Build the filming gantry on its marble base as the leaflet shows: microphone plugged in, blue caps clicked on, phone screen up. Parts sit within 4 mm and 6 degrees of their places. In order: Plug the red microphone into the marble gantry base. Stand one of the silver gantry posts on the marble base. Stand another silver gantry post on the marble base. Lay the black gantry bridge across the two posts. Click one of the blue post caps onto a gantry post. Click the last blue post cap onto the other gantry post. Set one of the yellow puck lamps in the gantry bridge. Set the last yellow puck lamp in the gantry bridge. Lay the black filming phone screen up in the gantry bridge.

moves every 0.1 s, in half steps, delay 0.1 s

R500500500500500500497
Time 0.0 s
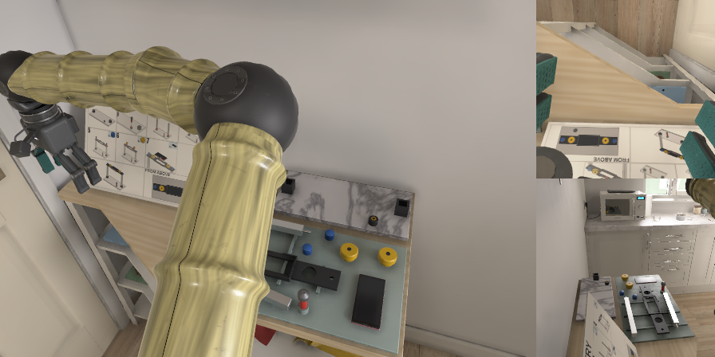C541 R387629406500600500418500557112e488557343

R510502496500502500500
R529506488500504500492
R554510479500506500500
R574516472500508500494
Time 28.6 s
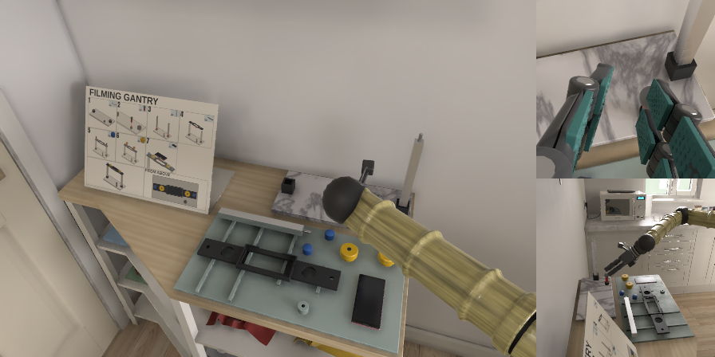C541 R546662414535567566569529434034e584610270

R446508506485522526500
R444506505484522528500
R444504505486522529500
R444506505487520527500
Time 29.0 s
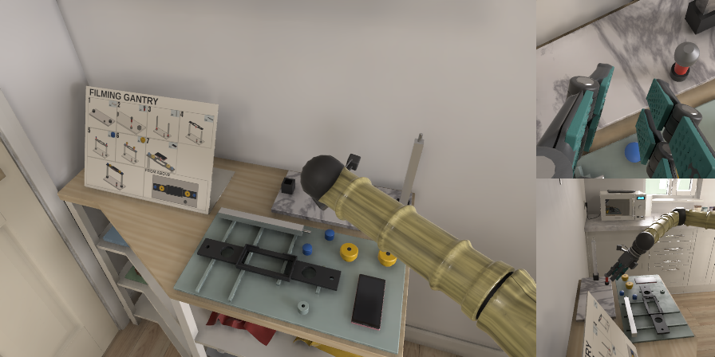C541 R534663415530580553551534421034e580610281

R444506505484520528500e476516544
R444506505484520528500
R446504506487522527500
R444506505487522527500
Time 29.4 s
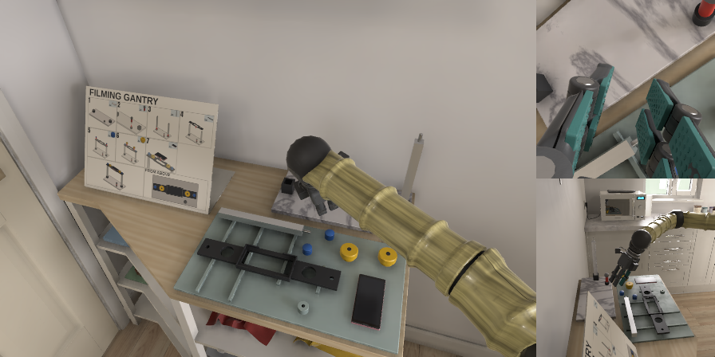C541 R522665416519590540530533411034e575613290

R444504505487522527500
R444506505486520529500
R445506503486520529500
R444504505487520527500
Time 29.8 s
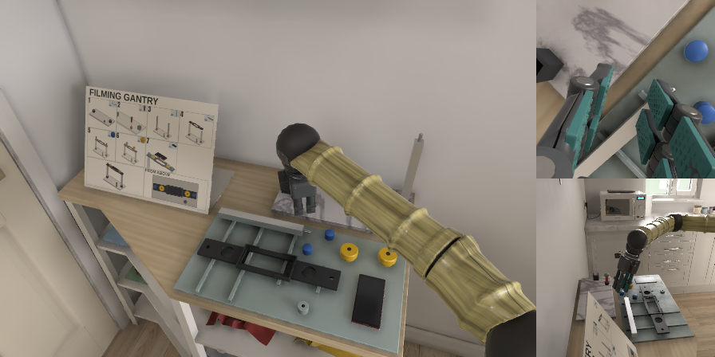C541 R510666417505596528509528404034e570616298

R444504505485520526500
R444504505484522528500e476530527
R444504505486522529500e478534523
R444504505487522527500e479532520
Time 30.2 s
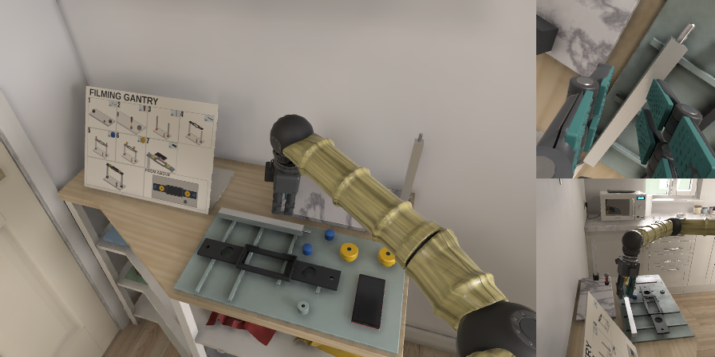C541 R498667418489598518488517402034e565621304

R446504504488520525500
R453504504488518523500
R460504503490514520500
R468500504493512517500
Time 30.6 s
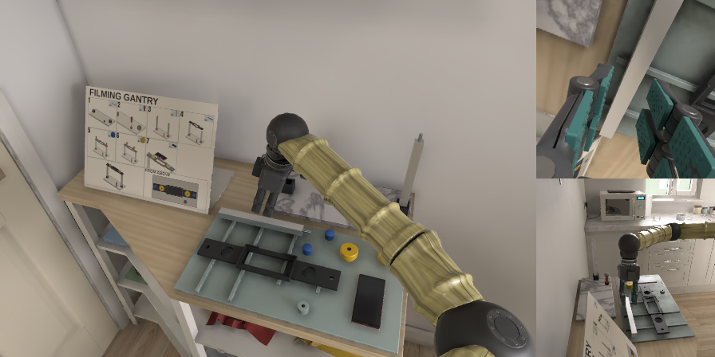C541 R487668419474596512472505404034e561627308

R478500502495508511500
hold
hold
R500500500
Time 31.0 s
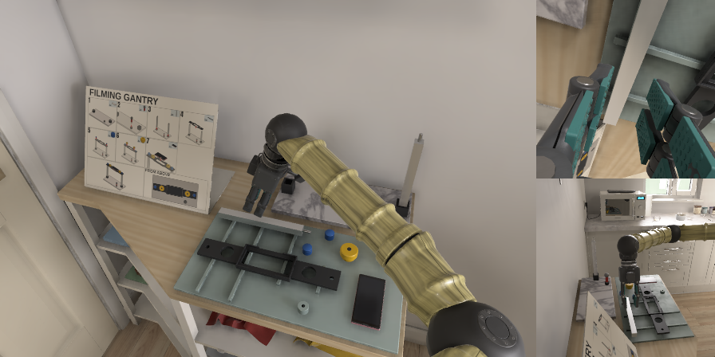C541 R483668420468594511467500406034e559629309

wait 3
R501500498
hold
R500502500
hold
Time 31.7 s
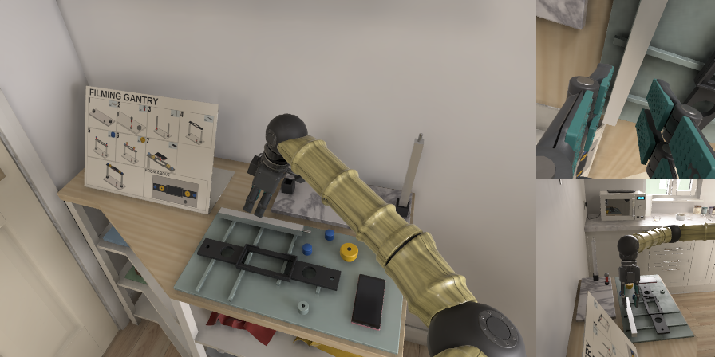C541 R483668420468594511467500405034e559629309

R500500500
R500502500
R500516500
R497532501
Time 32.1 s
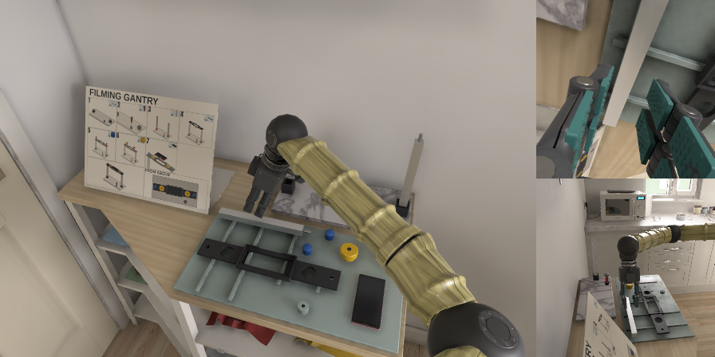C541 R483669420468594511467500405034e559629309

R499544502
R500546500
R500542500e499528493
R500536500
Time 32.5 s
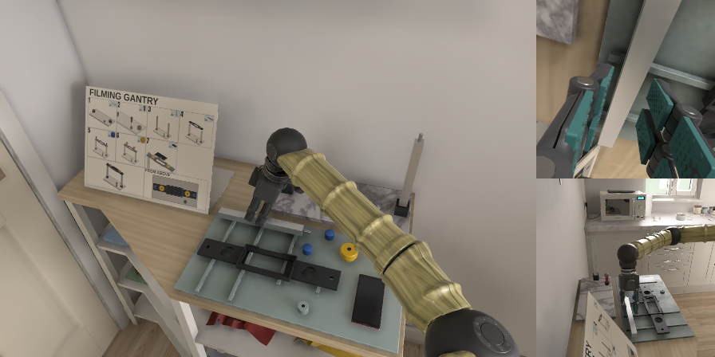C541 R483678420468594511467500405034e559633309

R500520500
R500506500
R498500499
R498500499500500500466
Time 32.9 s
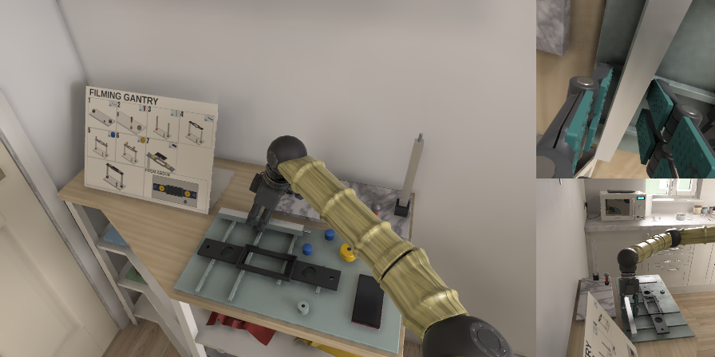C541 R483682420468594511467500405034e559636308

hold
hold
hold
hold
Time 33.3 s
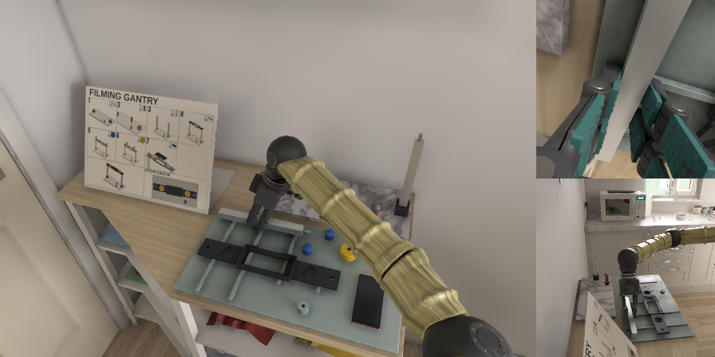C541 R483682420468594511467500405019e558636308

hold
R502478501
R501458503503496497500
R504448506508490486500
R505450509512482477500
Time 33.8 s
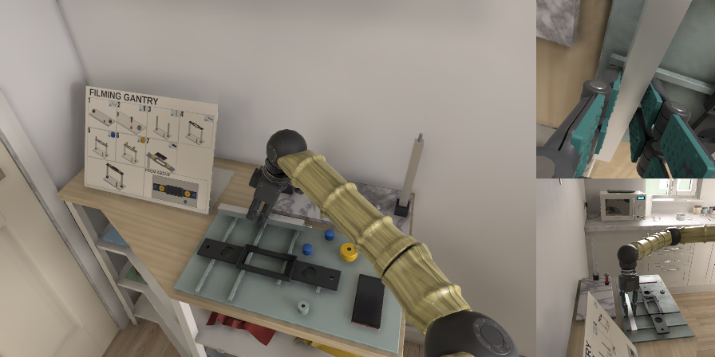C541 R484676420470595512469502405019e559634308

R508458512513478473500
R508466512513478473500e494460515
R508470512514478471500
R508472512514478471500
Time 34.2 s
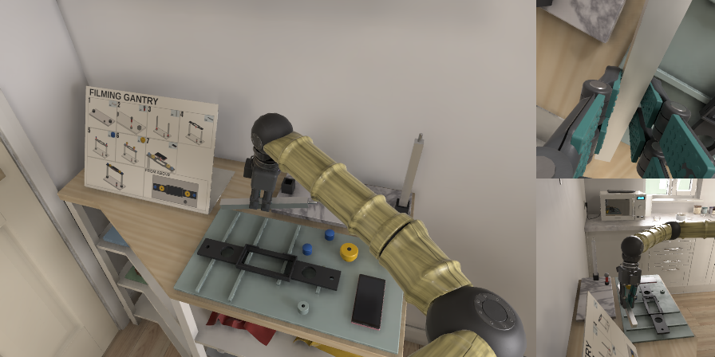C541 R486668423486597518486516402019e558624312

R510472513514478471500
R510474513514478471500
R510474513514478471500
R509474515516478472500
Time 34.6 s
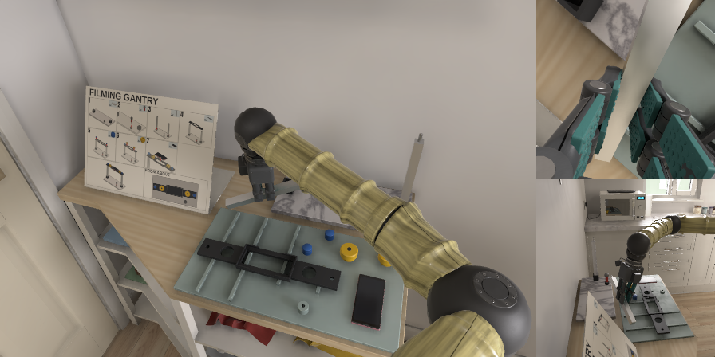C541 R488662426504596527508527404019e557615314

R511474515516478472500
R511476515514478471500
R511476515513478473500
R511476515514478471500e501474498
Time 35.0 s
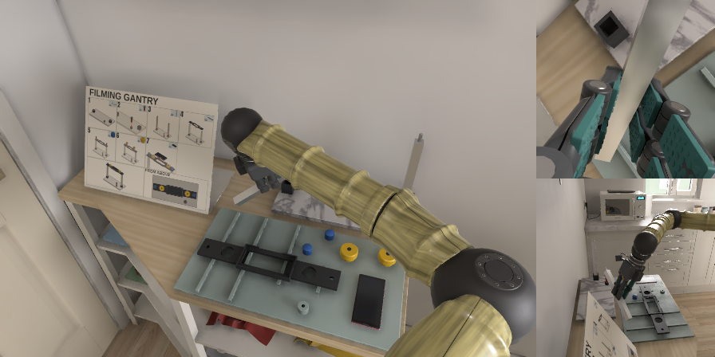C541 R490657429518590539530532410019e557607315

R510474517516478472500e501476498
R512476518516478472500e501478498
R512478518514478471500
R512482518514478471500
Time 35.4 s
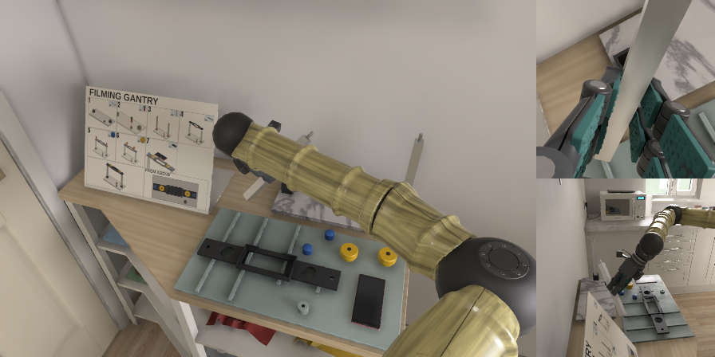C541 R493652433529580552551533421019e557601314

R512480518515478474500
R514482519515478474500
R514484519514478471500
R513488521514478471500
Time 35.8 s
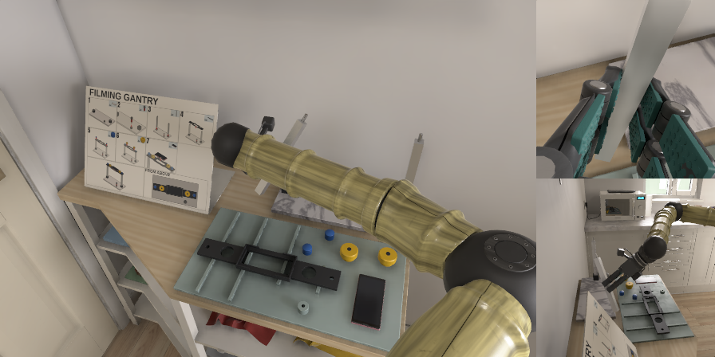C541 R496648437535567565570528434019e558596313

R513492521516478472500
R513494521516478472500
R513496521516478472500
R512498522514476471500
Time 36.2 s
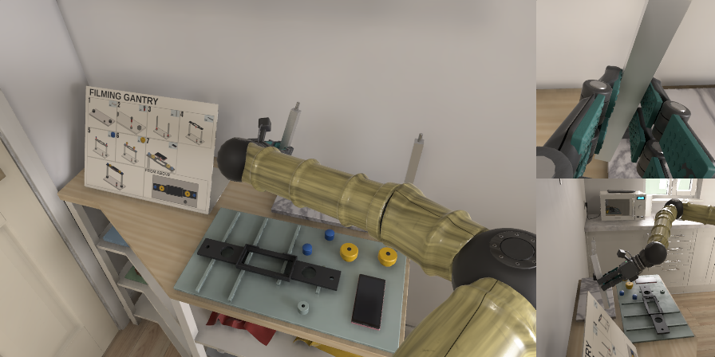C541 R499647442536552577585517449019e559594311

R512502522513478473500
R513504521512480475500
R511506515510484480500
R507502509507490488500
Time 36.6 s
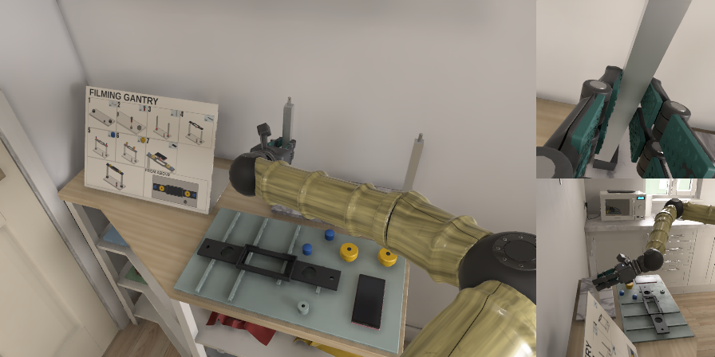C541 R502647446532538587593503464019e560594310

hold
hold
hold
hold
R500504500503500499500
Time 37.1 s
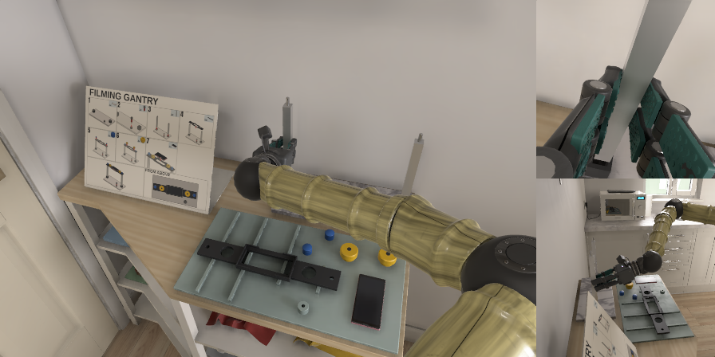C541 R503648447531535589594500467019e561594309

R498508499
R498510499
R500508500
R500510500
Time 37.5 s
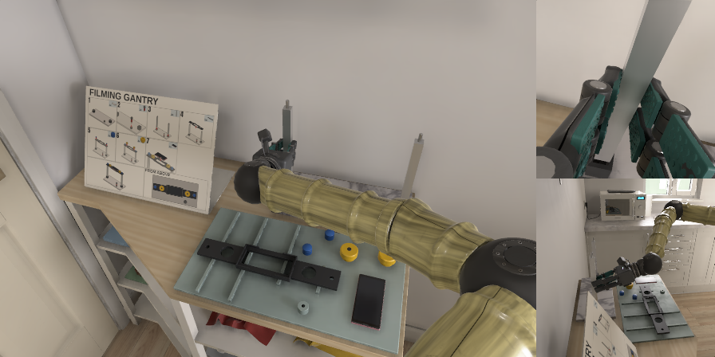C541 R503650447531534589594500467019e561596309

R500510500
R498510499
R498510499
R498512499
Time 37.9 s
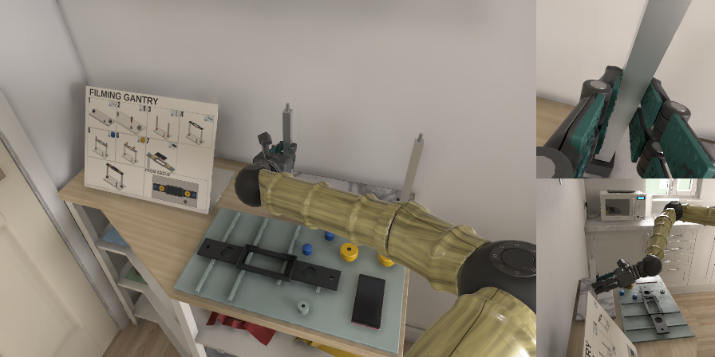C541 R503652447531534589594500467019e561597310

R500512500
R500512500
R500510500500500500500
R500508500
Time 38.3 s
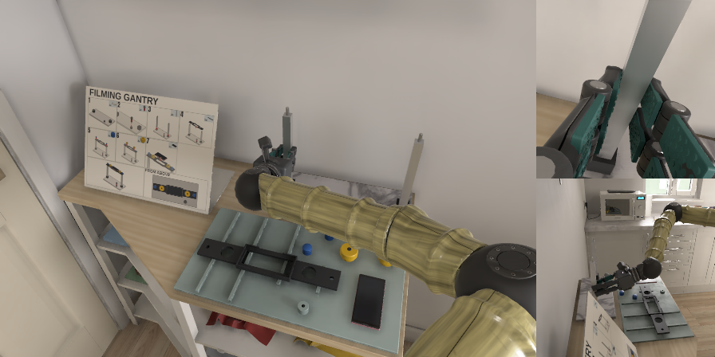C541 R503654447531534589594500467019e561599310

R500510500
R500510500
R500510500
R498508499
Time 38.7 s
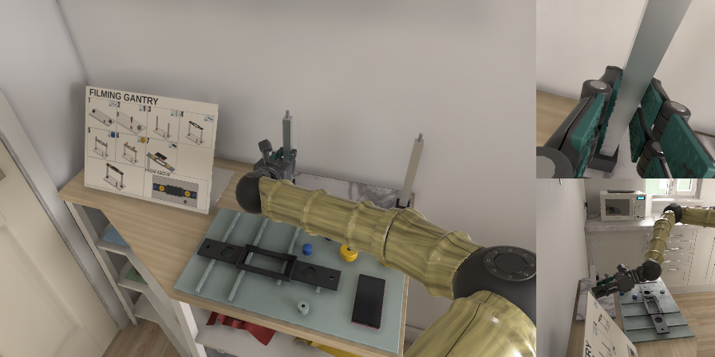C541 R503657447531533589594500467019e561600310

R498510499
R500510500
R500510500
R500510500
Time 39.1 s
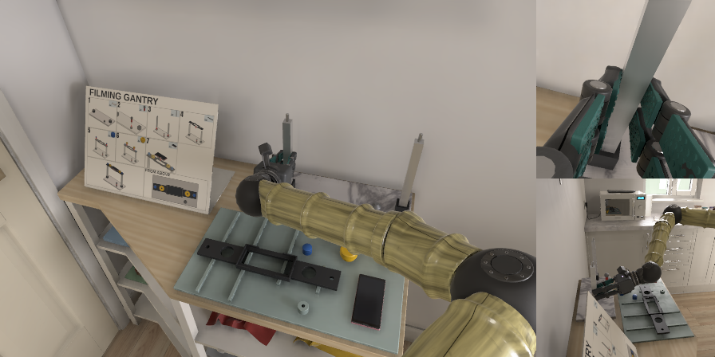C541 R503659447531533589594500467019e561602310

R498508499
hold
R500500500
R500498500
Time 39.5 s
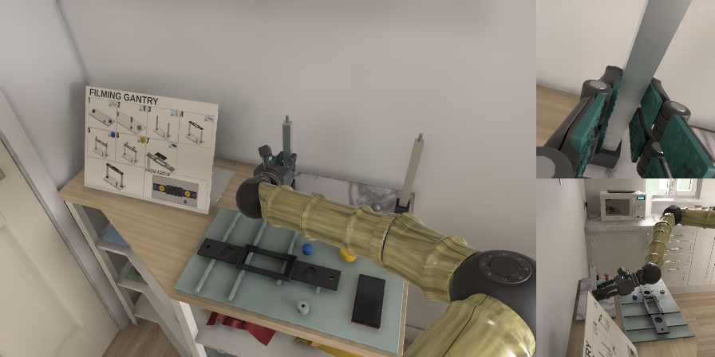C541 R503660447531533589594500467019e560603311

hold
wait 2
R500500500500500500514
hold
hold
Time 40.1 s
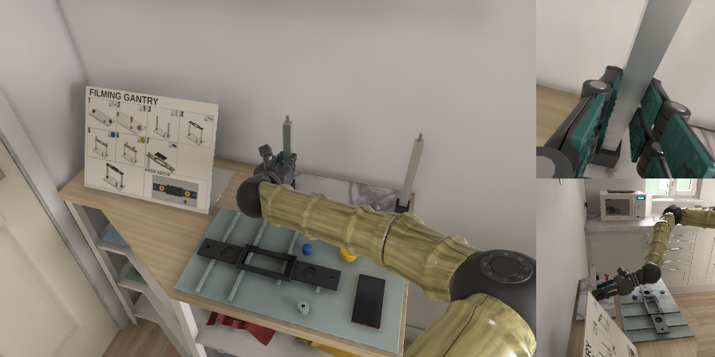C541 R503660447531534589594500467021e561603311

hold
R497498497
R493496480
R486494460500500500504
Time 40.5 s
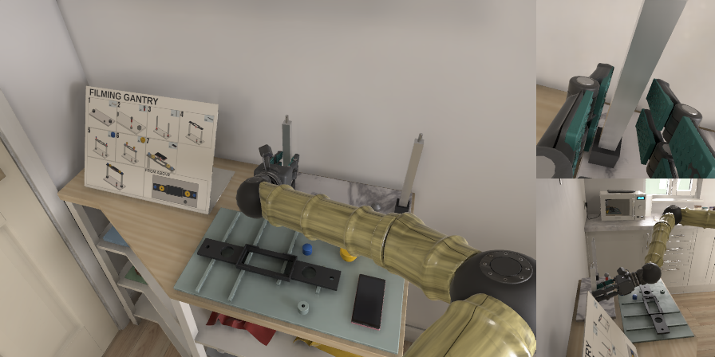C541 R503660447531534589594500467034e561603310

R482496443497508507500
R481500436493518517506
R485506446489524521500
R491510459486526523504
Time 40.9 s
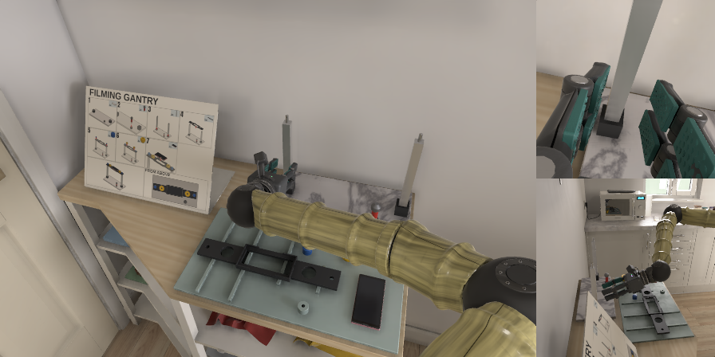C541 R499659436534537586592505462040e563602307

R493510465486528524500
R493508465488528525503
R491508464488528525500
R490510466486530524504
